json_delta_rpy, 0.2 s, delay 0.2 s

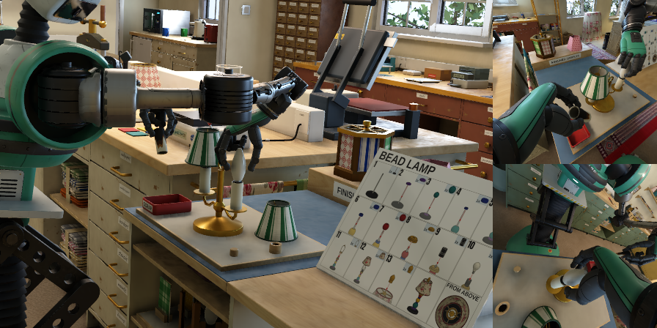R 505 -75 192, 0 1 -100, -86 52 1, 40, tips 15 19 124, 24 74 125, 7 75 125, -10 40 66, -22 39 60. L 430 200 222, -11 -56 -82, -98 18 0, 22, tips 15 -29 125, 24 -65 126, 6 -66 125, -10 -42 59, -21 -40 54. Base. Camera -373 -1483 572, 52 82 -22, 85 -52 6

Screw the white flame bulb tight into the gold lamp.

{"right": {"position": {"x": 0.4, "y": 0.7, "z": 0.0}, "rotation": {"roll": -0.5, "pitch": 0.1, "yaw": 17.9}}, "left": {"grip": 0.07}}
